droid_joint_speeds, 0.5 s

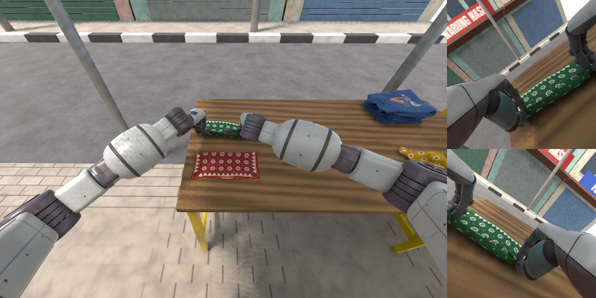R joints 82 37 -75 99 14 -70 75, 829 -103 830, 25 -3 -97, 96 -10 25, 0, tips 23 52 151, 30 72 154, 6 70 153. L joints 68 33 -52 95 19 -57 42, 860 111 830, 26 -3 -96, -95 17 -27, 0, tips 23 -51 151, 30 -71 154, 6 -67 152. Torso joints 458. Base. Head 0 48. Camera 206 0 1414, 67 0 -74, 0 -100 0

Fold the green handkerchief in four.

[-0.01, 0.02, 0.01, 0.06, -0.01, -0.03, 0.01, 0.78, -0.003, -0.048, 0.009, 0.001, 0.036, 0.006, -0.001, 0.027, 0.004, -0.01, 0.02, 0.01, 0.05, 0.01, -0.04, 0.01, 0.78, -0.002, 0.048, 0.009, 0.001, -0.037, 0.007, 0.000, -0.028, 0.004, 0.000, 0.000, 0.000, 0.000, 0.00, 0.00]
